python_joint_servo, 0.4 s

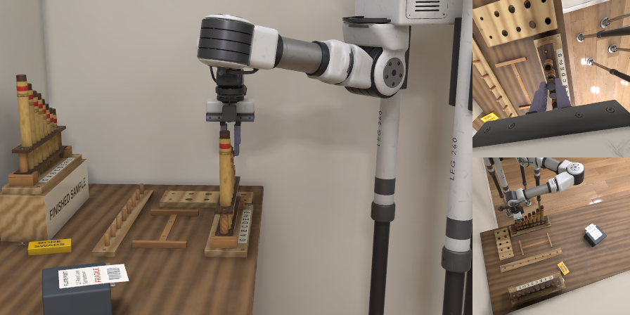R joints -22 102 92 135 83 80 -3, 479 -245 929, 0 0 -100, -94 33 0, 17. Torso joints 657. Base. Camera 898 1299 1308, -26 -93 -24, -96 27 -1
arm.servo_j([-0.379, 1.781, 1.612, 2.352, 1.451, 1.390, -0.049])
arm.gripper.move(0.017)
torso.move(0.657)
base.move(0.000, 0.000, 0.000)

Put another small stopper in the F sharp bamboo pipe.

arm.servo_j([-0.373, 1.765, 1.653, 2.352, 1.491, 1.372, -0.055])
arm.gripper.move(0.013)
